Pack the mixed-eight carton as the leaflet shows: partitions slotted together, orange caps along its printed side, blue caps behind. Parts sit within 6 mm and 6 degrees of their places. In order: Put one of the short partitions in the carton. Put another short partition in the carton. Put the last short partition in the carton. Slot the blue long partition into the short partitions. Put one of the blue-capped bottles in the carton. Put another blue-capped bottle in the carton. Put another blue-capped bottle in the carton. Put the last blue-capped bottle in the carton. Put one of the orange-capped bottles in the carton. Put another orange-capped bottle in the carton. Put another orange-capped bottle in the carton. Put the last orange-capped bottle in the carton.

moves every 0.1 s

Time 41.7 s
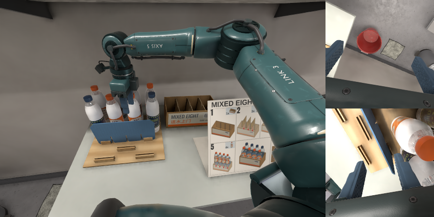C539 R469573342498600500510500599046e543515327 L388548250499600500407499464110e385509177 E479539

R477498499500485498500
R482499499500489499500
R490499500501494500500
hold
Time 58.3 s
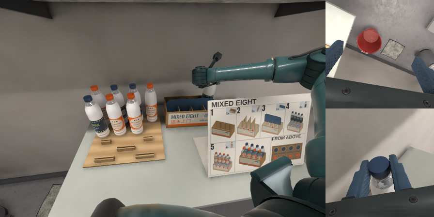C539 R566567400555533577581500442031e596525317 L388548250499600500407499464110e385509176 E479539

R500521499
R500513499
R500508499
hold
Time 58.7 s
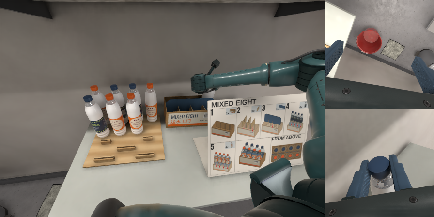C539 R566573400555533577581500442031e595527319 L388547250499600500407499464110e385509177 E479539

hold
hold
R500501500500500500521
R500500500
R500498500
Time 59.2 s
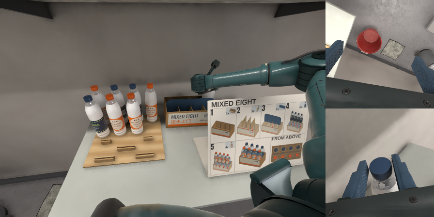C539 R566573400555533577581500442043e594527319 L388548250499600500407499464110e385509177 E479539

R500496499
R497491494
R491485489
R481481486499495501500
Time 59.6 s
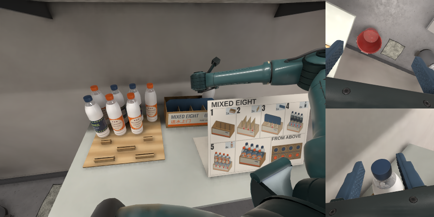C539 R565569398555533577581500442052e595525318 L388548250499600500407499464110e385509177 E479539

R472482486498489501506
R468486489498485501500
R464491492497483502500e503493496
R463494494496482502500e502494497
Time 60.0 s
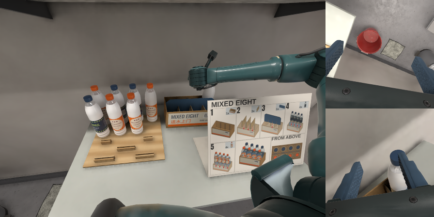C539 R554563393541536584590500456058e597523316 L388548250499600500407499464110e385509177 E479539

R462495494496482501500e501494498
R462496493496482501500e500497499
R460496493496481501500e500496499
R457496493496481501500e496494501
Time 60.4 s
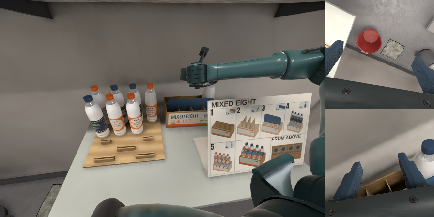C539 R535561390514542589599499485058e597521316 L388548250499600500407499464110e385509177 E479539

R454497492496481501500e490493504
R449498491496482500500e486493507
R446498491496481500500e482493509
R449499492496481500500e483494508
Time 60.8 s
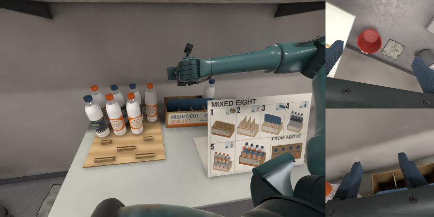C539 R514560386490548587599499512058e591518319 L388548250499600500407499464110e385509177 E479539

R452500492497481500500e484495507
R455500492497482499500e485495506
R457500492497482499500e484496506
R457500492497481499500e484497506
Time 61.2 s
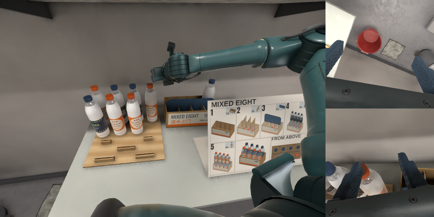C539 R495560383468552579593499538058e584515321 L388548250499600500407499464110e385509177 E479539

R456501491497481499500e483496506
R456502491497481499500e480495506
R456502490497482499500e478495506
R463502492498485499500e480497505
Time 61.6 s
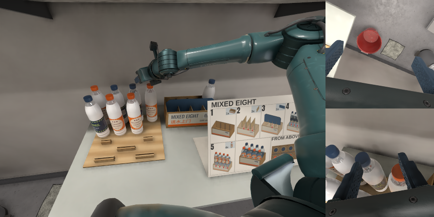C539 R478561379451556567581500559058e575514324 L388548250499600500407499464110e385509177 E479539

R472502494499489499500e484498504
R486501497500494499500
R495500498
hold
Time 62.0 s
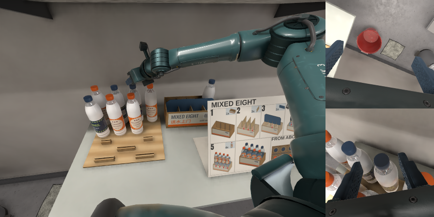C539 R468562377443557559572500569058e571513325 L388548250499600500407499464110e385509177 E479539

hold
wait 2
R501500501
hold
R501501501
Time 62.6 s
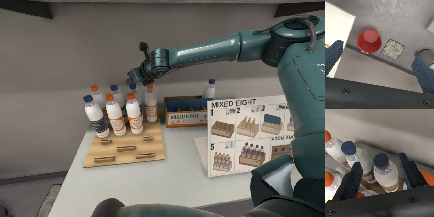C539 R468562377443557559572500569058e571513325 L388548250499600500407499464110e385509177 E479539

hold
hold
hold
R497506503500500500496
R494512506
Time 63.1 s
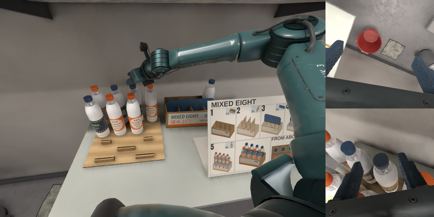C539 R468562377443557559572500569057e570514326 L388548250499600500407499464110e385509177 E479539

R490520509
R488523511
R490521510
R493514508500500500460
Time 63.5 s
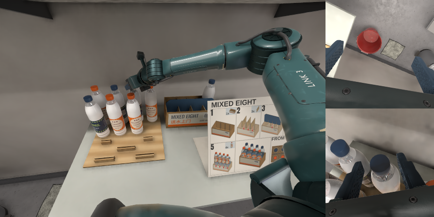C539 R464570381443557559572500569054e565519328 L388548250499600500407499464110e385509177 E479539

R496507504500500500460
R498503502500500500460
R499501501500500500464
hold
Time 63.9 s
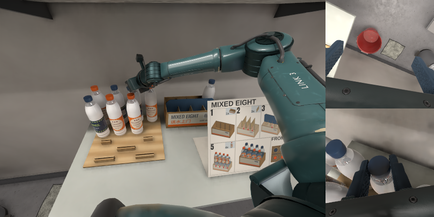C539 R462573383443557559572500569031e563521329 L388548250499600500407499464110e385509177 E479539

R500501500
hold
R500499500e499496499
R500490500e500490497
R500480502e500486496
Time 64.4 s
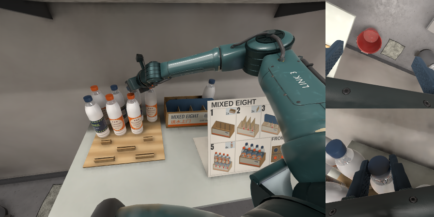C539 R463573383443558559572500569031e563519329 L388548250499600500407499464110e385509177 E479539

R504470513e502485495
R510468525501501501500e502486495
R517469537501502501500
R523470542501503501500
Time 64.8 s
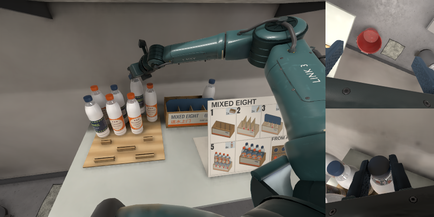C539 R466561392444558559573500568031e564514327 L388548250499600500407499464110e385509177 E479539

R533472540501507501500
R541474532501510500500
R547473522501509500500
R550473513501507501500e529492490
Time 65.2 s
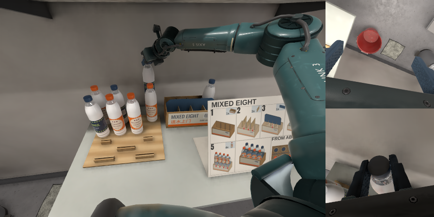C539 R483550406451558565580500560031e570513325 L388548250499600500407499464110e385509176 E479539

R553477506501508501500
R556482502500511500500
R558489499500515500500
R559495497500518500500
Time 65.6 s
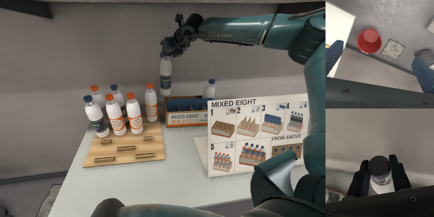C539 R506542408462558573589500546031e584510319 L388548250499600500407499464110e385509176 E479539

R559500494500518500500
R558501491500518501500
R558501488500518501500
R555501488500517500500
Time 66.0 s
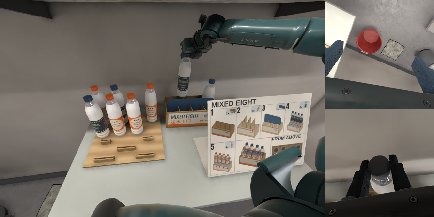C539 R531543405483558580598500521031e598513311 L388548250499600500407499464110e385509176 E479539

R543500490501513500500
R530500492501509500500
R515499496500505500500
hold
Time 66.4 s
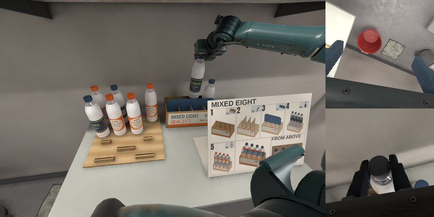C539 R545543402494557582600500508031e605516307 L388548250499600500407499464110e385509177 E479539

hold
R499499499
R500499498
R502501495
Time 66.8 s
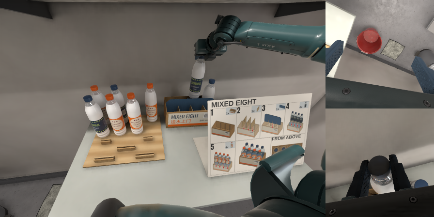C539 R545543402495558582600500507031e605516307 L388548250499600500407499464110e385509176 E479539

R503502492
R504503491
R503503493
R502507496
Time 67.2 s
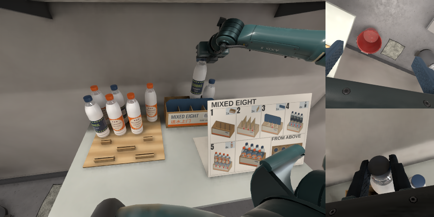C539 R547545399495557582600500507031e607518305 L388548250499600500407499464110e385509177 E479539

R501512498e503513502
R500518499e503513502
R500523499
R500527499
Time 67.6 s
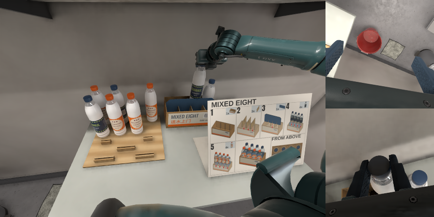C539 R547551399494557582600500507031e609522306 L388548250499600500407499464110e385509176 E479539

R500532499
R499533499
R500533499
R500527499
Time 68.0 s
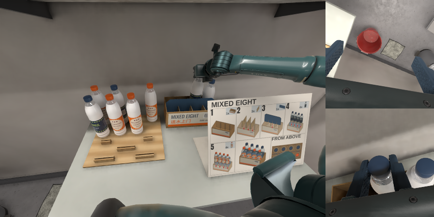C539 R547567399494557582600500507031e609527307 L388548250499600500407499464110e385509176 E479539

R500521499
R500514499
R500508499
R500502499
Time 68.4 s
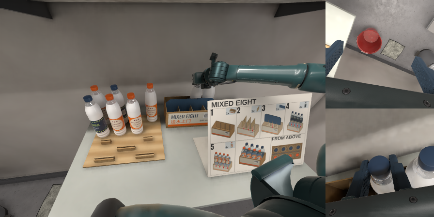C539 R547574399494557582600500507031e609529308 L388548250499600500407499464110e385509177 E479539

hold
hold
R500501500499500500521
R500500500
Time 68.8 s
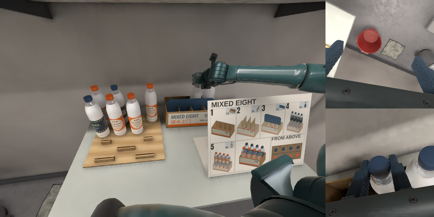C539 R547574399494557582600500507035e609529308 L388548250499600500407499464110e385509177 E479539

R500499500
R501496499
R502490494
R500483488500499500500
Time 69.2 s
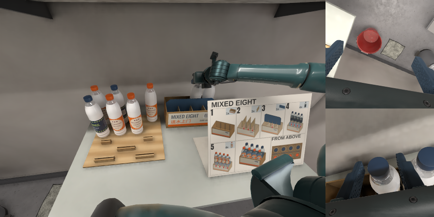C539 R547573398494558581600500507052e609529307 L388548250499600500407499464110e385509177 E479539

R493478486500495500500
R483477488501490500507
R475482491501485500500
R469487493501482500500
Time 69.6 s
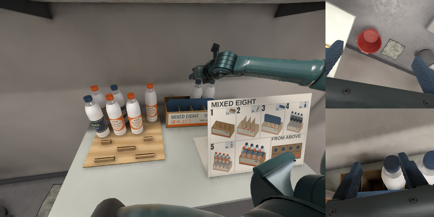C539 R541563393483557581598500520059e612528304 L388548250499600500407499464110e385509177 E479539

R466490495500481500500
R465492495500480500500
R463493496501480501500
R461494495501480501500
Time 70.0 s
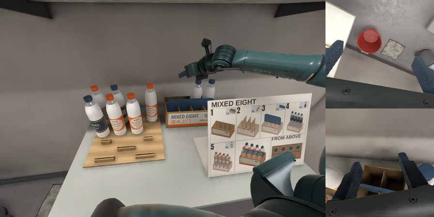C539 R526560390461556573588500547059e609527306 L388548250499600500407499464110e385509177 E479539

R457495495500480501500e484489513
R454497496500481501500e481488515
R449498496501481500500e475490519
R445500496501480500500e469492522
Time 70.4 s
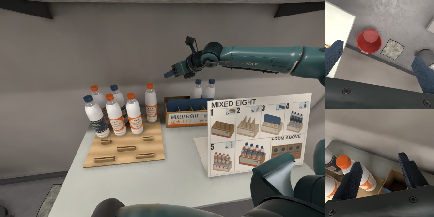C539 R507558389442556559571500570059e601522313 L388548250499600500407499464110e385509177 E479539

R443501496501480501500
R443502496501481501500
R448503496501481501500
R453503496500480501500
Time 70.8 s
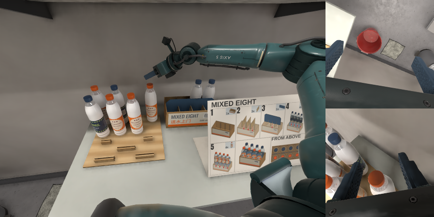C539 R485559387429555543552500585059e586524323 L388548250499600500407499464110e385509177 E479539

R459503495500480501500
R462502494501480501500
R466502493501481501500
R469503493501481501500
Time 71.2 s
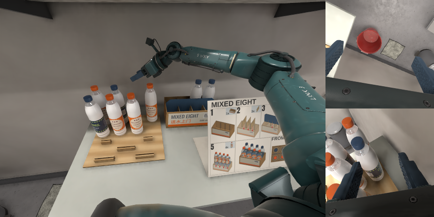C539 R466560384418554518522501598059e573533329 L388548250499600500407499464110e385509177 E479539

R472503493501481501500
R474503494501481501500
R476502493500480501500
R478503493500481501500
